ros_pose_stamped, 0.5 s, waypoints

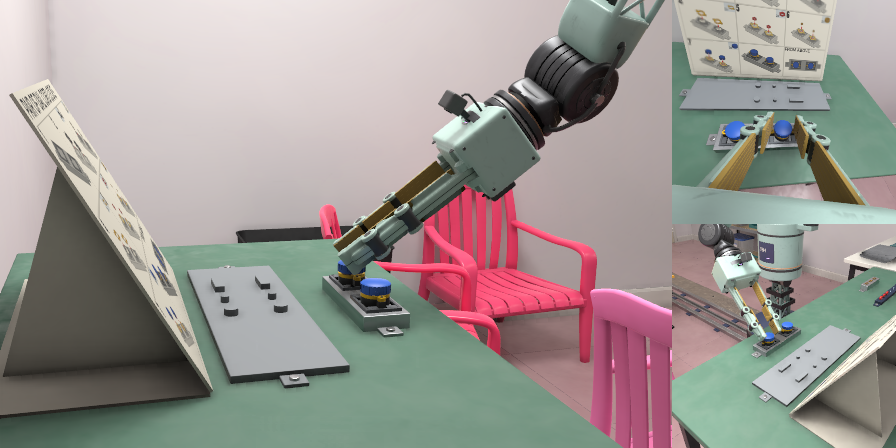R 822 656 65, 14 76 -63, 98 -17 1, 42. Camera -75 957 293, 94 -28 -21, -29 -96 2
pose: {position: {x: 0.8221, y: 0.6561, z: 0.0653}, orientation: {x: -0.691, y: -0.583, z: -0.330, w: 0.271}}
gripper: {position: 0.0416}

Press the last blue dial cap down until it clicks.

pose: {position: {x: 0.8223, y: 0.6562, z: 0.0731}, orientation: {x: -0.691, y: -0.583, z: -0.331, w: 0.271}}
